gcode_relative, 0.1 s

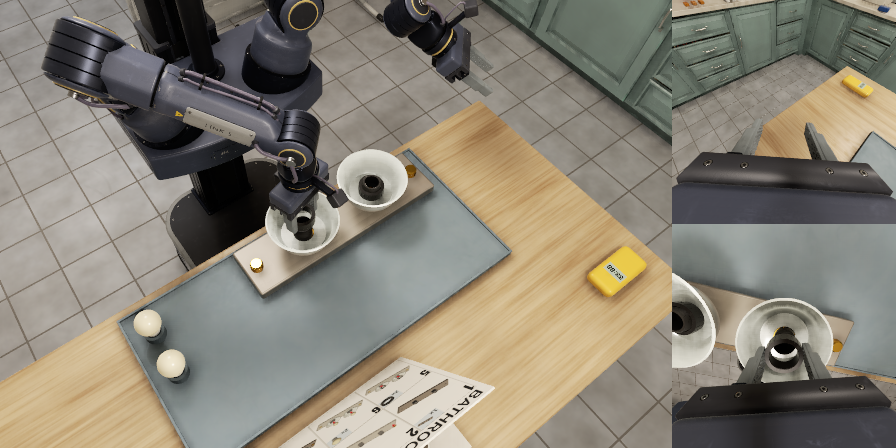R 477 -66 124, 0 0 -100, 31 -95 0, 50. L 461 408 192, 57 57 -59, 70 -71 0, 60. Base. Camera 948 -348 1006, -41 31 -86, 59 80 1

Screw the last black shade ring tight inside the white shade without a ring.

T1 G91 G1 X0.8 Y-0.7 Z-5.8 A0.0 B0.0 C0.0 S44.5
